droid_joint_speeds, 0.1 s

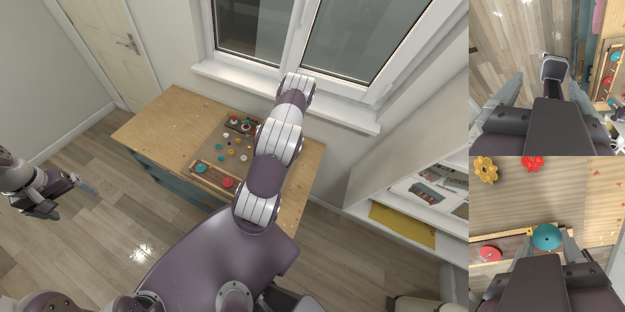R joints 66 42 30 130 1 -21 6, 143 -373 92, -1 0 -100, -95 -31 1, 57. L joints -2 13 2 109 0 55 2, 415 176 395, 0 0 -100, 0 -100 0, 94. Torso joints 802. Base. Head -43 57. Camera -7 -49 885, 40 -37 -84, -68 -73 0

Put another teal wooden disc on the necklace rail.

[-0.11, 0.02, 0.28, 0.15, -0.01, -0.46, 0.12, 0.46, 0.00, 0.00, 0.00, 0.00, 0.00, 0.00, 0.00, 0.00, 0.000, 0.000, 0.000, 0.00, 0.00, 0.00]
